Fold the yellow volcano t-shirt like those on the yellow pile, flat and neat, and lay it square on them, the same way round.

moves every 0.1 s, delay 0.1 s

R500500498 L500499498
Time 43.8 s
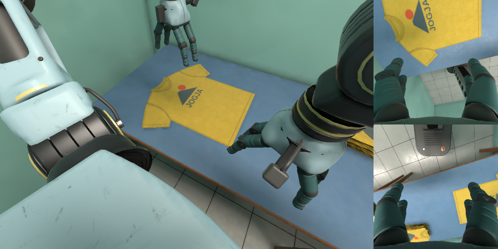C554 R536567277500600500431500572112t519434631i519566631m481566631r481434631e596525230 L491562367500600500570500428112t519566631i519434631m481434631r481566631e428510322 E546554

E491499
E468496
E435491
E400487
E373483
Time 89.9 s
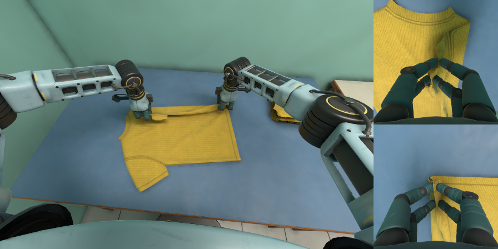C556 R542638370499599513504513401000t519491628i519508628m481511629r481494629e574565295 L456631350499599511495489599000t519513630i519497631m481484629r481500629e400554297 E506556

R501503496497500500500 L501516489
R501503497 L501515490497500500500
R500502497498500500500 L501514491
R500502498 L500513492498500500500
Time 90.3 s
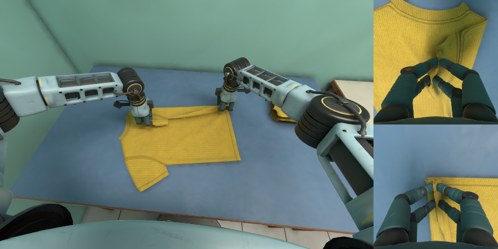C556 R542639370499599510504510401000t519491628i519508628m481511629r481494629e572566296 L456636347499600507495493600000t519513630i519497631m481484629r481500629e401556296 E506556

R500502498498500500500 L500511494498500500500
L500509495
hold
L501503498
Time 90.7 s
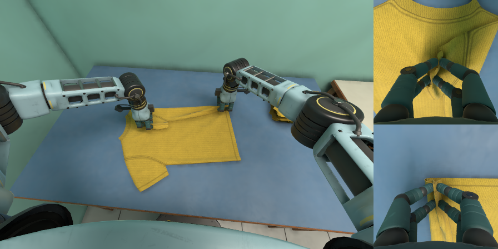C556 R542640370499600509504509400000t519491628i519508628m481511629r481494629e571566296 L456640345499600506495494600000t519513630i519497631m481484629r481500629e401558296 E506556

R501499498
hold
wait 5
R500500498499500500500 L500500498499500500500
L499500497
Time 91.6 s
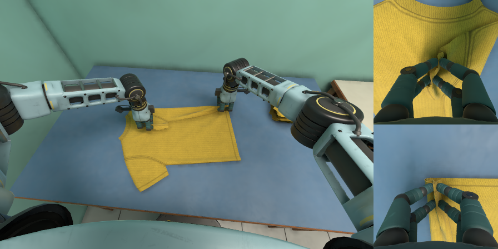C556 R542640370499600509504509400000t519491628i519508628m481511629r481494629e571566296 L457640345499600505495494600000t519513630i519497631m481484629r481500629e401558297 E506556

R500501498498500500500 L499501496498500500500
R501501499497500499500 L499501495498500500500
R501501499496499499500 L499501494497500500500
R500501499496500500500 L499501494497500500500
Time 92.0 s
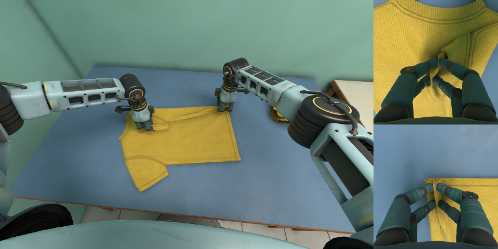C556 R542641370500600506504506400000t519491628i519508628m481511629r481494629e567566296 L456640344499600503495497600000t519513630i519497631m481484629r481500629e401558296 E506556

R500501498497500500500 L498501495497500500500
R501501497498500500500 L499501496
hold
hold
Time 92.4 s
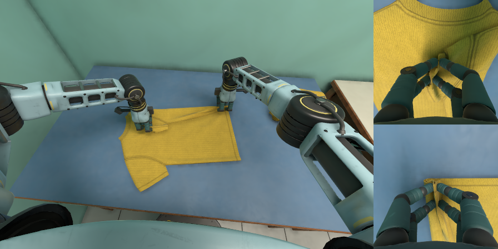C556 R542641370500600502504502400000t519491628i519508628m481511629r481494629e562566297 L456641343500600500495500600000t519513630i519497631m481484629r481500629e401558296 E506556

Rr500538468
hold
R500499498
hold
hold
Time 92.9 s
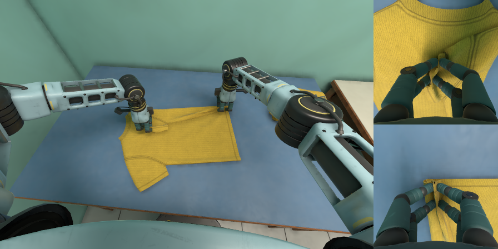C556 R542641370500600502504502400000t519491628i519508628m481511629r481494629e562566297 L456641343499600500495500600000t519513630i519497631m481484629r481500629e401558296 E506556

hold
R501499496499500500500t500521487i500468476m500464474r500534473 L500500497t500473484i500538465m500536476r500468470
R501499495t500506496i500486492m500482490r500514490 L500500496t500489494i500517486m500519491r500489489
R501499494t500486502i500512502m500509500r500487501 L500500495t500509500i500485498m500495500r500518500
R501499493t500479503i500522503m500519502r500476502 L500499495t500517501i500473500m500486502r500529502
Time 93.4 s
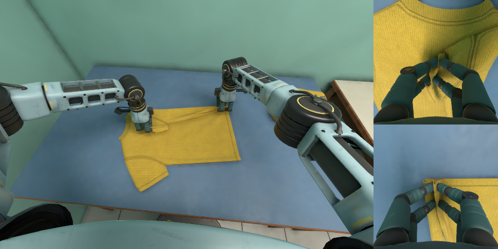C556 R542641369500600501504501400001t519490628i519508628m481511629r481494629e562566297 L456641342499600500495500600001t519513629i519496631m481485629r481502629e401558296 E506556

R501499493t500477503i500526503m500523502r500473502 L501499495t500520502i500470500m500481503r500531502
R501499493t500487502i500517502m500516502r500481502 L501499495t500513501i500480501m500486502r500521501
R501499494t500495500i500507500m500506500r500493500 L501499494t500504500i500492500m500494500r500508500
R501499494i500501500r500499500 L501499494i500499500m500499500
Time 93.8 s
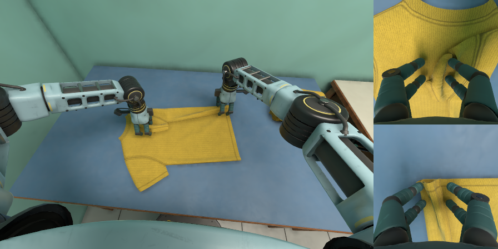C556 R542641368500600501504501400045t519469631i519530631m481530631r481469631e566567296 L456641341499600500495500600046t519531631i519469631m481470631r481531631e400558296 E506556

R501499494r500501500 L500499494t500499500i500502500m500503500r500498500
R501499494499500500500t500501500i500498500m500498500r500502500 L500500495t500492499i500512498m500513498r500488498
R501499494t500506499i500491499m500491499r500508499 L501500495t500486497i500522495m500522494r500479495
R501499494t500511498i500484497m500484497r500515497 L501500495t500501501i500498501m500497501r500501501
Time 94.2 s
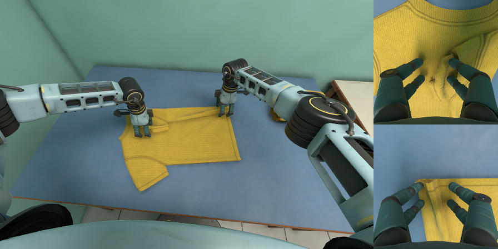C556 R542641367500600501504501400045t519469631i519530631m481530631r481470631e568567296 L456641340499600500495500600036t519527630i519474630m481476630r481526630e399558295 E506556

R501499494t500511498i500484496m500484496r500516496 L501499495m500491502r500508502
R501499494i500490498m500490498r500510498 L501499495t500508502
R501499494t500504500i500497500m500497500r500504500 L500499495e500497501
R501499494i500501502m500501502r500499502 L500499495i500498500m500497500
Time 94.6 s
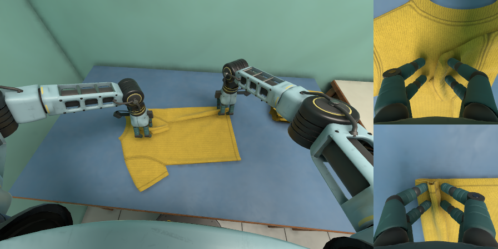C556 R542641365500600500504500400018t519480629i519515628m481514628r481485628e570567296 L456641338499600500495500600042t519529631i519471631m481472631r481528631e399558295 E506556

Rt500500501i500502502m500502502r500498502 L500499496
Ri500502501m500502501
Rt500500501r500499501
Rt500500501i500501501m500501501r500499501
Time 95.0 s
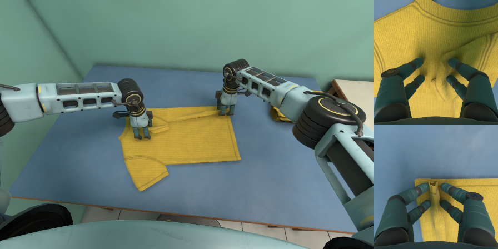C556 R542641364500600500504500400021t519481631i519518631m481518631r481482631e572566296 L456640337499600500495500600043t519530631i519470631m481470631r481530631e398557295 E506556

Ri500502501m500502501r500499501
Ri500501501m500501501
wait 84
L501500500t500497500i500503500m500502500r500497500
R500499500t500508498i500489496m500489496r500511496 L501500502t500488500i500512500m500512500r500488500
R500499501t500519492i500473487m500473487r500527487 L501499503t500488500i500512500r500488500
R500499502t500528485i500461474m500461474r500539474 L501499504t500488500i500512500m500512500r500488500
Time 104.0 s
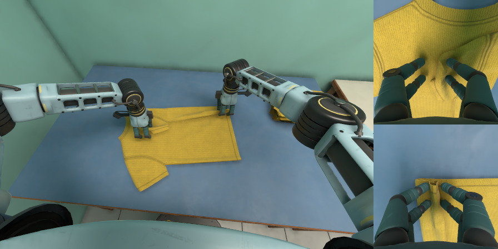C556 R542641365500600500504500400004t519488629i519509628m481509628r481491628e571566296 L456640338499600500495500600026t519521631i519478631m481478631r481522631e399557295 E506556

Rt500525485i500465474m500465474r500535474 L501499504t500494500i500506500m500506500r500494500
R500499501t500520489i500472481m500470479r500530479 L501499504t500499500i500502500r500498500
R501500501t500518491i500475484m500473482r500528482 L501499504t500488495i500518493m500518493r500482493
R501500502t500516493i500478487m500475485r500525485 L501499504t500479489i500531483m500531483r500469483
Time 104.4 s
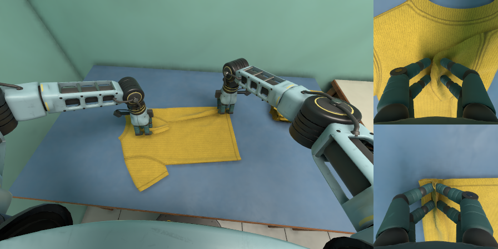C556 R542640366500600500504500400000t519490628i519506627m481508627r481492628e570566296 L456640340499600500495500600012t519514631i519486631m481486631r481514631e400557296 E506556

Rt500514493i500480488m500477487r500523487 L501500504t500481491i500528485m500528485r500472485
R500499501t500513494i500481490m500479489r500521489 L501500504t500490496i500515492m500516492r500484492
R500499501t500511495i500484492m500482491r500518491 L501499504t500494498i500510496m500510496r500489496
R500499502500500500500t500509497i500487494m500485493r500515493 L501499504t500497500i500506498m500506498r500494498
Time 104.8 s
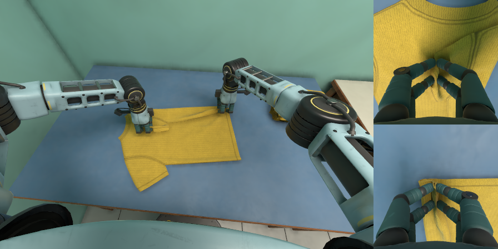C556 R542641366500600500504500400000t519490628i519506627m481508628r481491628e568566296 L456640341499600500495500600000t519508629i519492628m481491629r481509629e401557296 E506556

R501499502t500507498i500490496m500488495r500513495 L501499504t500499500i500503499m500503499r500496499
R500499501t500506498i500493497m500491496r500510496 L500500504i500501500m500502500r500498500
R500501500t500504499i500495499m500494498r500507498 L500501503t500500501i500500501m500501500r500499500
R501502499t500502500i500498500m500496499r500504499 L501502501t500501501i500499501m500500501r500500501
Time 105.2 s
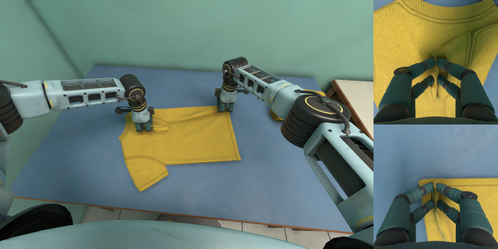C556 R542641368500600500504500400001t519490629i519507628m481508629r481491629e565566297 L456641343499600500495500600001t519509629i519492629m481490630r481509630e401557297 E506556

R501503498t500501501i500500501m500498500r500502500 L501503500m500499501
R501504498t500500501i500501501m500499500r500501500 L501503499
Rm500500501 L500503499i500499500r500501500
Ri500501501r500501500
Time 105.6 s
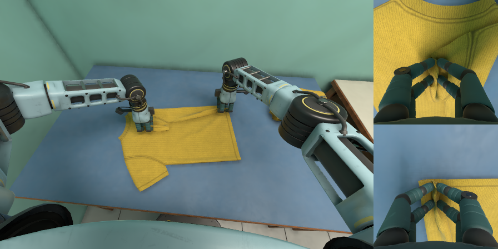C556 R542641368500600500504500400002t519490630i519508629m481508629r481491630e564567297 L456642343500600500495500600002t519510630i519491630m481489630r481509630e402558297 E506556

Rm500500501r500500501
Ri500501501m500501500 Lm500499500
Ri500501501 Li500499501
Rm500501500r500499500
Rt500499500 Lr500501501
Ri500501500 Lt500501501
R501501498t500506498i500490496m500490496r500510496 L500500499t500494497i500511495m500510496r500491496
R501499498t500517492i500475485m500475486r500525486 L500497499t500483491i500526485m500525486r500476486
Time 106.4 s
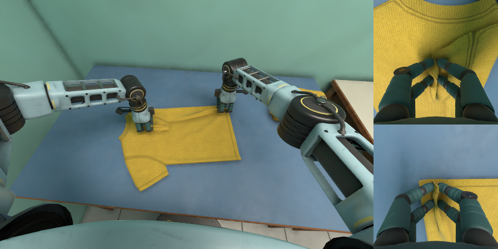C556 R542642368500600500504500400003t519490630i519509630m481509630r481491630e564567297 L456642343500600500495500600002t519509630i519491630m481490630r481509630e402558298 E506556

R501497498t500526484i500463472m500463472r500537472 L501494500t500474483i500537471m500537472r500464472
R501494499t500527481i500461467m500460467r500539467 L501489500t500473482i500539468m500539468r500461468
R501491499 L501486500
R501490499t500527482 L500485500
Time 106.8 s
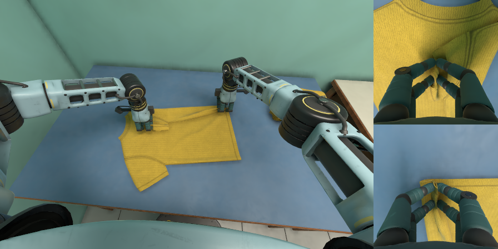C556 R542641368500600500504500400000t519492629i519508630m481508629r481492630e564566297 L456640343500600500495500600000t519508629i519492630m481491629r481508629e402557297 E506556

R500490498 L500486499
R501491498 L500488499
R501493498 L501491499
R501496498
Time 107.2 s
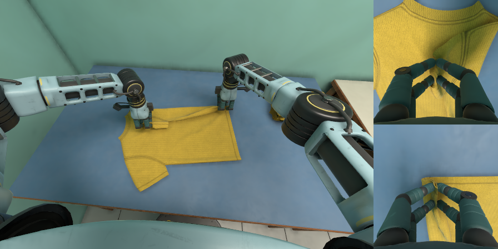C556 R542637368500600500504500400000t519492629i519508630m481508629r481492630e566565297 L456635343500600500495500600000t519508629i519492630m481491629r481508629e400555297 E506556

hold
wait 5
R501499497
hold
hold
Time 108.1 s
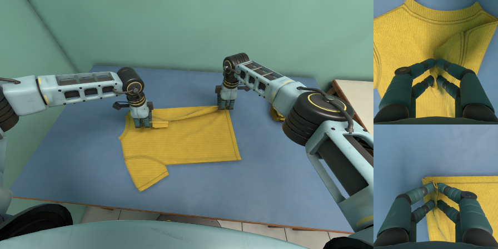C556 R542637368500600500504500400000t519492629i519508630m481508629r481492630e566565297 L456635343499600500495500600000t519508629i519492630m481491629r481508629e401555296 E506556

hold
R500499498
hold
Rt500526482i500462468m500461468r500538468 Li500538468m500538469r500462469
R500499497t500516490i500473481m500472481r500527481 L500500498t500484490i500527481m500528481r500473481
R501499496t500494499i500500497m500500497r500500497 L500499497t500507499i500499497m500500497r500501497
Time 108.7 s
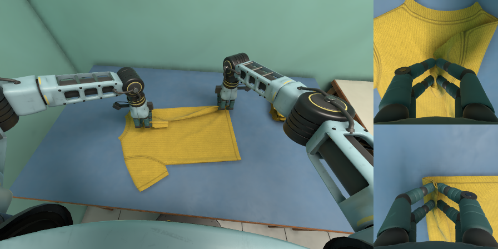C556 R542637368500600500504500400000t519492629i519508629m481508629r481492630e566565297 L456635343499600500495500600000t519508629i519492629m481491629r481508629e401555296 E506556

R501499495t500477502i500522502m500522502r500478502 L500499496t500523502i500477502m500479502r500522502
R501499494t500475502i500528502m500527502r500474502 L501499496t500526502i500472502m500474502r500527502
R501499494t500479502i500526502m500526502r500474502 L501499496t500521502m500475502r500526502
R501499494t500492500i500513500m500513500r500487500 L501500496t500508500i500488500m500488500r500513500
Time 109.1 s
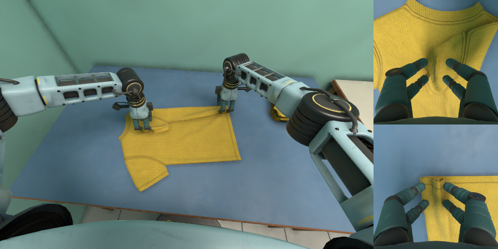C556 R542637367500600500504500400045t519468631i519529631m481530631r481471631e569565297 L456635342499600500495500600045t519532631i519471631m481470631r481530631e400555296 E506556

Rt500499500i500504500m500504500r500496500 L500500495i500496500m500496500r500504500
R501499495 L500500495r500499500
R501499495m500499500r500501500 L500499495
R501499495 L501499496m500501500
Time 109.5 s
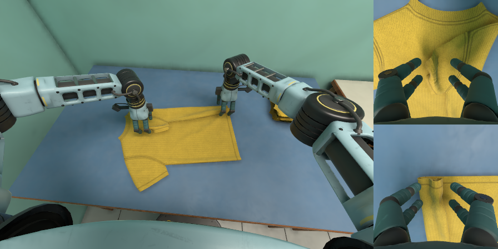C556 R542637366500600500504500400051t519467631i519534631m481534631r481466631e571565296 L456635341499600500495500600051t519533631i519467631m481466631r481533631e399555296 E506556

R500499495 L501499496
R500499495 L501499496
R501500495 L500499495
R501500495 L500499495
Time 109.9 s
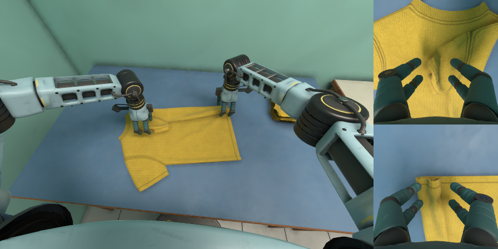C556 R542637365500600500504500400051t519467631i519533631m481533631r481467631e572565296 L456635340499600500495500600051t519533631i519466631m481467631r481533631e399555295 E506556

R501499495
R500499495 L501500496
R500499495 L501500496
R501499495 L501500495
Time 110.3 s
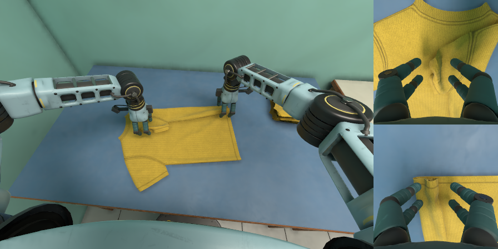C556 R542637364500600500504500400051t519467631i519533631m481533631r481467631e574565296 L456635339499600500495500600051t519533631i519466631m481467631r481533631e399555295 E506556

R501499495 L501499495
R501499495 L501499495
hold
hold
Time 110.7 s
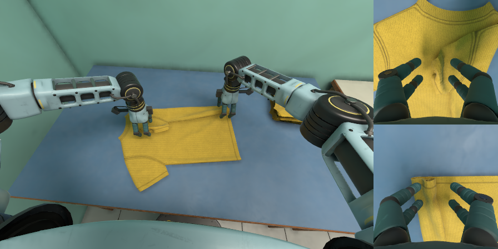C556 R542637363500600500504500400051t519467631i519533631m481533631r481467631e575565295 L457635338499600500495500600051t519533631i519466631m481467631r481533631e398555295 E506556

hold
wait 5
R500499502t500512500i500488500m500488500r500512500 L502499501t500488500i500512500m500512500r500488500
R500499504 L504499503
R500499506t500512500i500488500m500488500r500512500 L505500505t500488500i500512500m500512500r500488500
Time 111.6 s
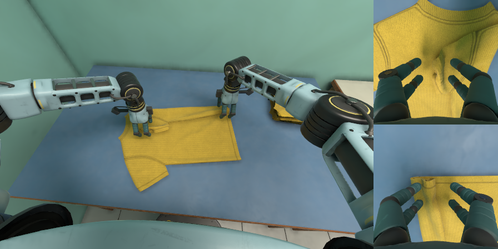C556 R542637363500600500504500400041t519472631i519529631m481529631r481471631e574565295 L457635338499600500495500600041t519528631i519471631m481471631r481529631e399555295 E506556

R500500506t500503499i500495499m500495499r500506499 L506500505t500497500i500505499m500505499r500495499
R500500505t500513496i500479493m500479493r500521493 L506500505t500487496i500521493m500521493r500480493
R500500504t500505499i500493498m500492498r500508498 L506500504t500496499i500508498m500508498r500493498
R500499504t500515494i500477490m500477490r500523490 L505500504t500484494i500523490m500523490r500477490
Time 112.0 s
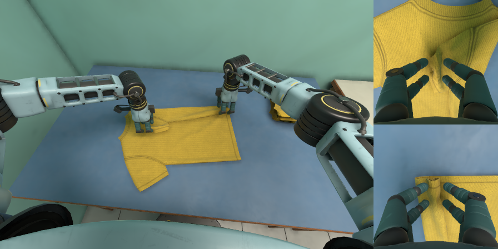C556 R542637365500600500504500400014t519484629i519514629m481514629r481486629e571565296 L459635340499600500495500600014t519516629i519486629m481486629r481514629e401555297 E506556

R500499504t500501501i500499501m500499501r500502501 L505500503t500499501i500501501m500501501r500499501
R500499504t500495503i500508504m500509504r500491504 L504500503t500505503i500491504m500491504r500508504
R500499503t500491504 L504500502
L503501502r500509503
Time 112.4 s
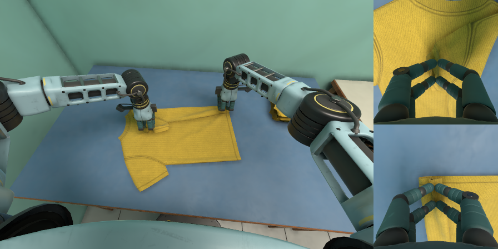C556 R542637367500600500504500400009t519486630i519511629m481512629r481489629e567565297 L460635342499600500495500600009t519515630i519489629m481489629r481512629e402556298 E506556

R501499501 L503501501
L502501501
R501500500 L501501500
L501502500
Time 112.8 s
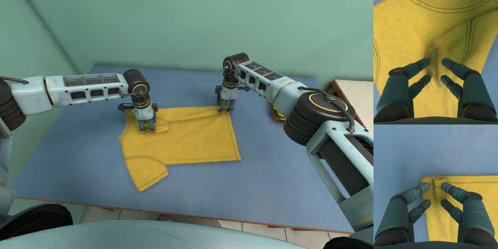C556 R542637368500600500504500400019t519482631i519517631m481518631r481482631e566565297 L461636342499600500495500600019t519518631i519482631m481483631r481518631e403556298 E506556

R501502499 L500504500
R501504498 L500506500
R500505498 L500507499
R500506498 L500508499
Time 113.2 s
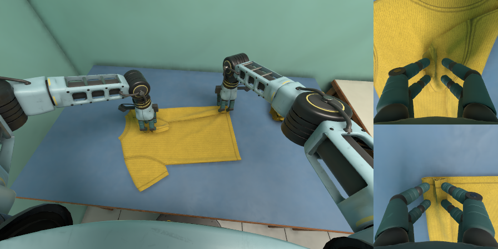C556 R542638368500600500504500400019t519482631i519517631m481518631r481482631e565565297 L461637343499600500495500600020t519518631i519482631m481482631r481518631e403557298 E506556

R500507498 L501509499
R501508498 L501510499
R501508498 L500510499
R501506498 L500507499
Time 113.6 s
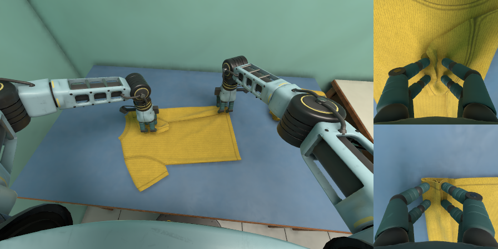C556 R542641368500600500504500400019t519482631i519517631m481518631r481482631e562566297 L461640343499600500495500600020t519518631i519482631m481482631r481518631e404558299 E506556

Ri500501500
Lm500499500
hold
Ri500502501
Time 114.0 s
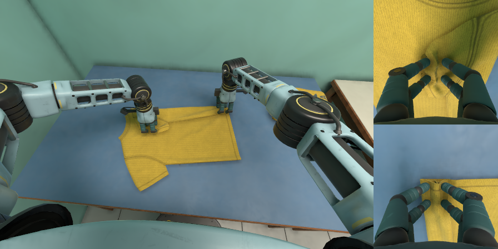C556 R542641369500600500504500400019t519482631i519517631m481517631r481482631e561567297 L461641343500600500495500600019t519518631i519482631m481483631r481518631e404559299 E506556

Lt500500499
Rt500489500i500513501m500512500r500489500 Lt500513499i500486500m500485500r500513500
R500502497t500487500i500515500m500514500r500487499 L500502498t500515499i500484500m500483500r500515500
R501502496t500487500i500516500m500515500r500486499 L500501496t500515499i500483500m500482500r500516500
R501501495t500496500i500513500m500512500 L500501495t500510500i500485501m500487500r500512500
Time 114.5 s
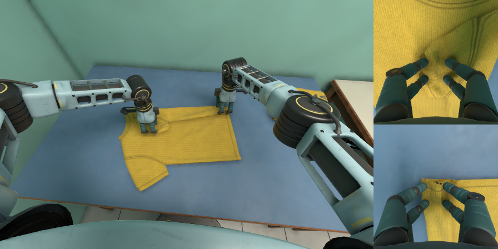C556 R542642369500600500504500400037t519472631i519525631m481525630r481474631e562567297 L461642343500600500495500600038t519529630i519475630m481472631r481527631e404559299 E506556

R501501494t500502500i500510500m500509500r500499500 L500501494i500488501
R501501494i500507501m500506501r500503501 Lt500494500i500510499m500509499r500491499
R501501495i500504501 L500500496t500480496i500533491m500531492r500471492
R501500495i500501501m500501501 L500500496t500468490i500548479m500547481r500455480
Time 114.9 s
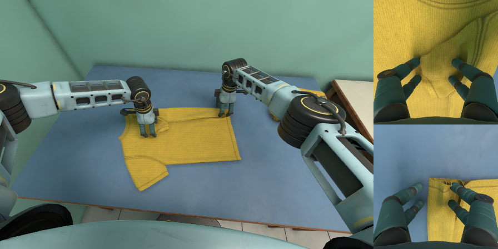C556 R542642368500600500504500400046t519472631i519534630m481533630r481471631e565567297 L461642342500600501495499600047t519532630i519469631m481468630r481530630e404559298 E506556

R501501495i500500501m500500501 L501500495t500470488i500543476m500543478r500458477
R501501495i500499501m500499501 L501499495t500482494i500523489m500523489r500477489e502497502
R501501495i500498501m500499501 L501499496t500492499i500510498m500514496r500486495
Ri500498501m500499501 Lt500497502i500502502m500505500r500494500
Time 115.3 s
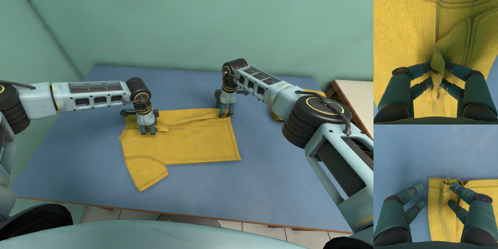C556 R542641367500600500504500400043t519472631i519531631m481531631r481472631e567567296 L461642340499600500495500600000t519513626i519497623m481491625r481508625e403558298 E506556

Ri500498501m500499501 L501500498t500499502i500499503m500502501r500497501
Lt500499501i500497503m500500501r500499501
Ri500499500 Lt500500501i500497503m500499502r500500502
Ri500499500 Li500497502m500499501r500501501
Rm500501500 Lt500501501i500497502m500498501r500501501
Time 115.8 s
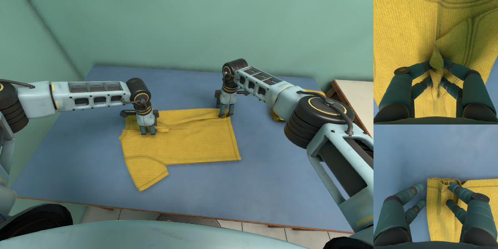C556 R542641366500600500504500400040t519472631i519529631m481528632r481472631e567567297 L461642340499600500495500600005t519514629i519493628m481489629r481510629e403558299 E506556

Ri500499500m500500499 Li500497502m500498501r500502501
hold
Ri500498500 Li500498501
Lt500501501
Rm500500501 L500500500t500503501i500497501m500498501r500503502
R500501501 L500500502t500517505i500482505m500483505r500518506
R500501504 L500501504t500535504i500458504m500460504r500542505
R500501506 L500501506t500546501i500448500m500451501r500551501
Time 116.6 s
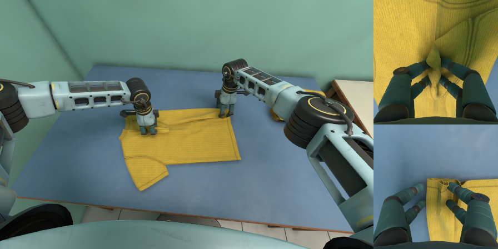C556 R542641367500600500504500400040t519472631i519528631m481528631r481472631e566567297 L461641341499600500495499600022t519521633i519483633m481480633r481516632e403558299 E506556

R500502508m500499500 L500503507t500542496i500453495m500455495r500551495
R500502509 L499504507t500533492i500464491m500466491r500543490
R500501507 L499503506t500521492m500477491r500531488
R500501504m500498500e467499499 Lt500512494i500486494m500494498r500520490
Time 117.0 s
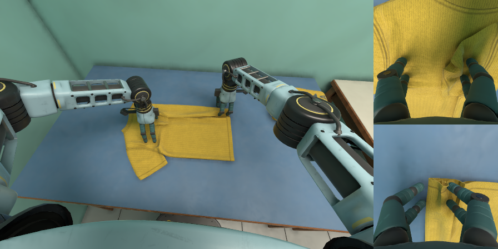C556 R542641369500600499504499400040t519472631i519528631m481529631r481472631e557566297 L461642343500600501495499600112t519571630i519433631m481430630r481568631e404558299 E506556

Re473500498 Lt500496501m500505502r500509495
Lt500490504i500504501m500510504r500492504
Rm500498500 Lt500490505i500509504r500486507
Li500509504
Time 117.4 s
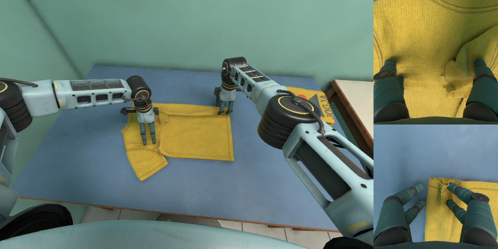C556 R542641370500600499504499400039t519472631i519528631m481528631r481472631e551566297 L461642343499600500495500600112t519570629i519426628m481431630r481577626e405558299 E506556

Lt500496501i500506502r500492503
Lt500496501r500495502
Lr500496501
Ri500498499
Lr500497501
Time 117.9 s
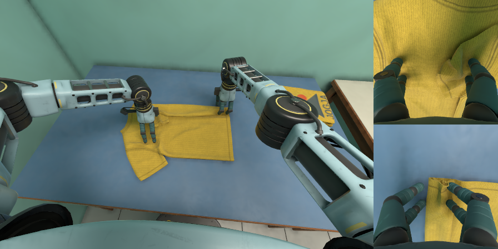C556 R542641370500600500504500400039t519472631i519527631m481528631r481472631e551566297 L461642343499600501495499600112t519566631i519434631m481433631r481567631e405558299 E506556

Re508502500 L501500498
R501501497e517502502 L500500497
Rm500498499e517502501 L500500495
L500500493r500498501
Ri500500501 L499501492
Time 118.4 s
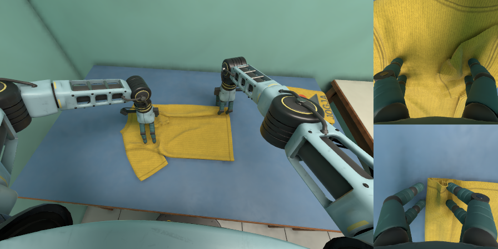C556 R542641370500600500504500400038t519472631i519526630m481527631r481472631e555566297 L461642342499600501495499600112t519566631i519434631m481434631r481566631e404558299 E506556

Rm500499500 L499501491
Ri500501501 L499501490t500499500
L499500489499500500500
Ri500502501m500500501 L499501489
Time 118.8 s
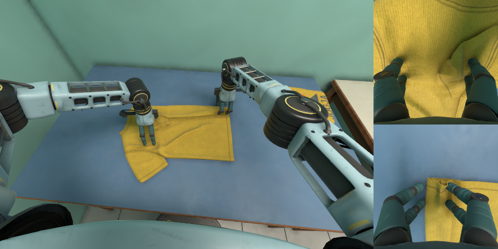C556 R542642370500600500504500400038t519472631i519526631m481527630r481472631e555566297 L460642340500600501495499600112t519565631i519434631m481434631r481566631e402558298 E506556

L498501489r500497501
L499501490t500500501
L499501491
Ri500503501 L500501492
